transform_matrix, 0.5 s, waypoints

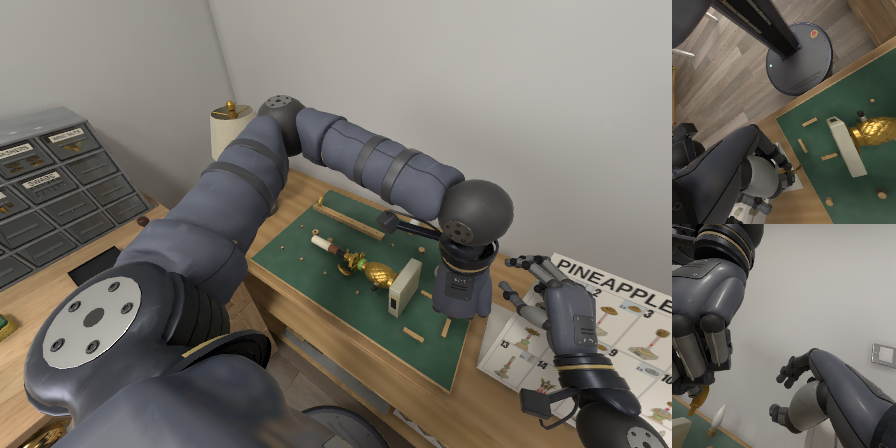R 497 -48 239, 62 63 -46, 48 15 86, 30, tips 15 24 125, 24 69 125, 6 69 125, -10 40 67, -21 39 60. L 422 31 222, 70 -2 -71, 68 33 66, 0, tips 15 -37 125, 16 -53 126, 7 -43 71, -10 -40 64, -21 -40 58. Base. Camera 113 51 611, 55 44 -71, 63 -78 0
right matrix: -0.618 0.480 0.623 0.497 0.758 0.151 0.634 -0.048 0.210 0.864 -0.457 0.239; gripper: 0.030; thumb: 0.015 0.024 0.125; index: 0.024 0.069 0.125; middle: 0.006 0.069 0.125; ring: -0.010 0.040 0.067; little: -0.021 0.039 0.060
left matrix: -0.221 0.680 0.700 0.422 0.944 0.328 -0.020 0.031 -0.243 0.656 -0.714 0.222; gripper: 0.000; thumb: 0.015 -0.037 0.125; index: 0.016 -0.053 0.126; middle: 0.007 -0.043 0.071; ring: -0.010 -0.040 0.064; little: -0.021 -0.040 0.058
base: 0.000 0.000 0.000

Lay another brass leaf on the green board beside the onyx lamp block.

right matrix: -0.618 0.479 0.624 0.497 0.758 0.152 0.634 -0.048 0.210 0.864 -0.457 0.238; thumb: 0.015 0.024 0.124; middle: 0.006 0.068 0.125; ring: -0.010 0.040 0.066
left matrix: -0.211 0.684 0.698 0.422 0.948 0.318 -0.024 0.031 -0.238 0.656 -0.716 0.218; thumb: 0.015 -0.041 0.124; index: 0.017 -0.049 0.125; middle: 0.007 -0.043 0.072
base: 0.000 0.000 -0.001
